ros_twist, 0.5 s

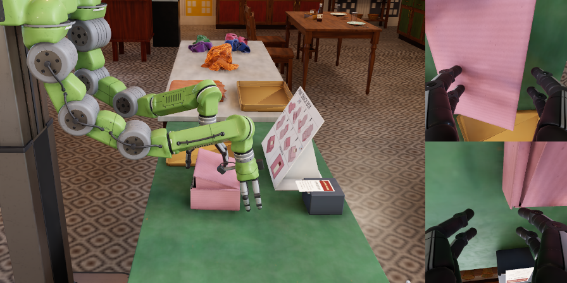R 644 -142 58, 21 7 -98, 2 100 7, 70, tips 18 -43 147, 18 43 147, -18 43 147, -18 -43 146. L 496 18 104, 0 0 -100, -100 5 0, 112, tips 19 64 147, 18 -63 148, -18 -64 147, -18 64 146. Base. Camera 513 -1434 797, 0 92 -39, 100 0 1

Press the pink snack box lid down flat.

right_twist: {linear: {x: -0.006, y: -0.096, z: 0.096}, angular: {x: 0.00, y: 0.00, z: 0.00}}
right_gripper: {position: 0.070}
right_thumb: {thumb_x: 0.000, thumb_y: 0.000, thumb_z: 0.000}
right_index: {index_x: 0.000, index_y: 0.000, index_z: 0.000}
right_middle: {middle_x: 0.000, middle_y: 0.000, middle_z: 0.000}
right_ring: {ring_x: 0.000, ring_y: 0.000, ring_z: 0.000}
left_twist: {linear: {x: -0.070, y: 0.003, z: 0.050}, angular: {x: 0.01, y: 0.15, z: 0.00}}
left_gripper: {position: 0.112}
left_thumb: {thumb_x: 0.000, thumb_y: 0.000, thumb_z: 0.000}
left_index: {index_x: 0.000, index_y: -0.003, index_z: -0.003}
left_middle: {middle_x: 0.000, middle_y: -0.002, middle_z: -0.002}
left_ring: {ring_x: 0.000, ring_y: 0.000, ring_z: 0.000}
cmd_vel: {linear: {x: 0.000, y: 0.000}, angular: {z: 0.000}}
